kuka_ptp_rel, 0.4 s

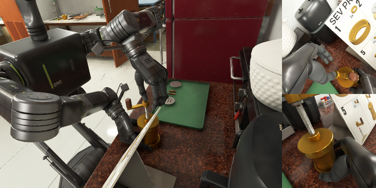R joints 99 7 -120 114 -145 100 15, 489 -7 15, 67 36 -65, 48 -88 0, 47, tips 15 4 124, 15 87 125, 6 45 62, -10 43 56, -22 42 51. L joints 111 21 -85 97 73 -81 63, 515 -9 202, -1 0 -100, -97 26 1, 30, tips 15 -25 124, 24 -70 125, 6 -70 125, -10 -40 66, -21 -39 59. Torso joints 235. Base. Camera 736 -359 513, -48 67 -57, 85 52 -10

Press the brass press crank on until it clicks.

R: PTP_REL {A1 0.01, A2 -0.05, A3 0.01, A4 0.12, A5 0.01, A6 0.15, A7 0.09}
R: GRIP(31.4)
L: PTP_REL {A1 1.43, A2 -0.04, A3 1.39, A4 -0.49, A5 1.68, A6 -1.49, A7 -0.87}
L: GRIP(32.3)
L: SET_thumb({thumb_x 0.3, thumb_y 1.2, thumb_z 0.6})
